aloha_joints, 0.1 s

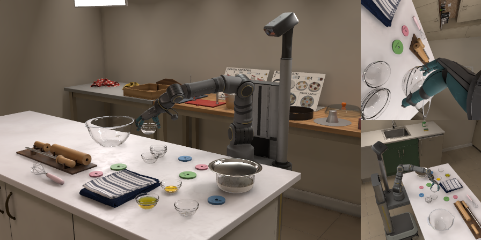R joints -52 21 -82 95 -22 51 11, 443 -238 163, -35 -46 -81, 79 -61 0, 77, tips 16 -10 103, 20 83 106, 3 77 106. Torso joints 467. Base. Camera 1671 977 614, -74 -62 -24, -64 77 -2
[-0.909, 0.360, -1.424, 1.650, -0.376, 0.890, 0.199, 0.96, 0.016, -0.010, 0.103, 0.020, 0.083, 0.106, 0.003, 0.077, 0.106, 0.467, 0.000, 0.000, 0.000]

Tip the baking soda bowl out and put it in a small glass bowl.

[-0.907, 0.356, -1.424, 1.651, -0.376, 0.888, 0.197, 0.78, 0.015, 0.006, 0.106, 0.020, 0.077, 0.107, 0.003, 0.072, 0.106, 0.467, 0.008, 0.011, -0.002]
